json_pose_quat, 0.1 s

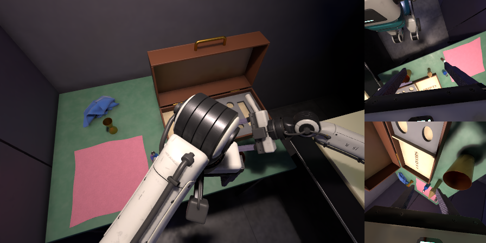R 548 132 985, 15 78 -60, -86 -19 -47, 73. L 363 250 1139, 0 0 -100, 0 100 0, 128. Base. Camera 253 280 1584, 53 -1 -85, -3 -100 -1
{"right": {"position": [0.548, 0.132, 0.985], "rotation": [0.415, -0.754, 0.481, 0.165], "gripper": 0.073}, "left": {"position": [0.363, 0.250, 1.139], "rotation": [0.000, 0.000, 1.000, 0.000], "gripper": 0.128}, "base": [0.000, 0.000, 0.000]}

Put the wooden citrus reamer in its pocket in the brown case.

{"right": {"position": [0.516, 0.175, 0.969], "rotation": [0.362, -0.676, 0.579, 0.277]}}
